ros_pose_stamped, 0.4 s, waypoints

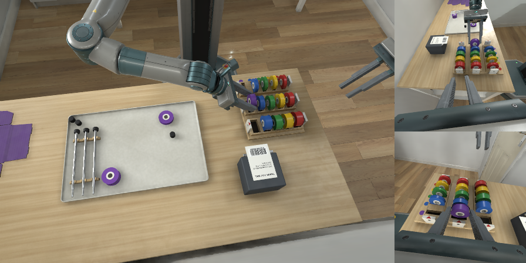R 605 29 69, 4 74 -67, 100 -5 0, 55. L 682 314 166, 9 -66 -74, -99 -12 -1, 28. Base. Camera 1021 -265 786, -42 10 -90, 20 98 2
right_pose: {position: {x: 0.6051, y: 0.0291, z: 0.0694}, orientation: {x: -0.663, y: -0.628, z: -0.297, w: 0.280}}
right_gripper: {position: 0.0546}
left_pose: {position: {x: 0.6817, y: 0.3143, z: 0.1662}, orientation: {x: 0.699, y: -0.619, z: 0.270, w: 0.235}}
left_gripper: {position: 0.0280}
base: {forward: 0.0000, left: 0.0000, turn_left: 0.000}

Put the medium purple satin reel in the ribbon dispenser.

right_pose: {position: {x: 0.6054, y: 0.0292, z: 0.0606}, orientation: {x: -0.663, y: -0.628, z: -0.297, w: 0.280}}
right_gripper: {position: 0.0447}
left_pose: {position: {x: 0.6817, y: 0.3139, z: 0.1663}, orientation: {x: 0.698, y: -0.620, z: 0.270, w: 0.235}}
base: {forward: 0.0002, left: -0.0001, turn_left: -0.001}
